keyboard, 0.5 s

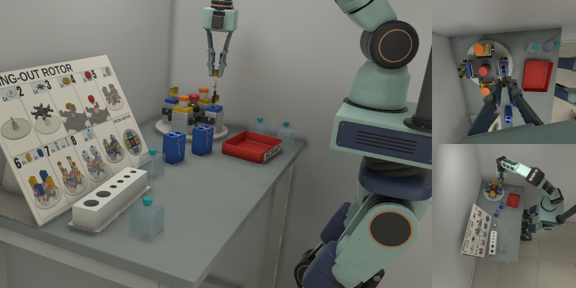R 23 251 1406, 0 100 0, 98 0 -21, 15. Base. Camera 468, 3 33 94, 100 -9 0

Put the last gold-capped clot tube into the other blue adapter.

> f36 x5
